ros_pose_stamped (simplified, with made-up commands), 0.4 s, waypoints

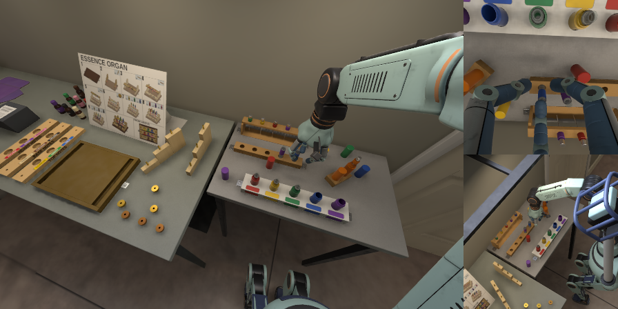R 420 46 126, 0 0 -100, 60 80 0, 30, tips 0 -23 146, 20 12 147, -20 12 146. Base. Camera 49 222 592, 58 10 -81, 16 -99 0
pose: {position: {x: 0.4199, y: 0.0464, z: 0.1258}, orientation: {x: -0.316, y: -0.949, z: 0.000, w: 0.002}}
gripper: {position: 0.0298}
thumb: {thumb_x: 0.0000, thumb_y: -0.0229, thumb_z: 0.1463}
index: {index_x: 0.0197, index_y: 0.0117, index_z: 0.1465}
middle: {middle_x: -0.0197, middle_y: 0.0115, middle_z: 0.1464}
base: {forward: 0.0000, left: 0.0000, turn_left: 0.000}

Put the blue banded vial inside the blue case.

pose: {position: {x: 0.4727, y: 0.0427, z: 0.1122}, orientation: {x: -0.308, y: -0.951, z: -0.002, w: 0.000}}
thumb: {thumb_x: 0.0000, thumb_y: -0.0234, thumb_z: 0.1462}
index: {index_x: 0.0196, index_y: 0.0120, index_z: 0.1465}
middle: {middle_x: -0.0195, middle_y: 0.0114, middle_z: 0.1464}
base: {forward: -0.0002, left: 0.0001, turn_left: 0.000}
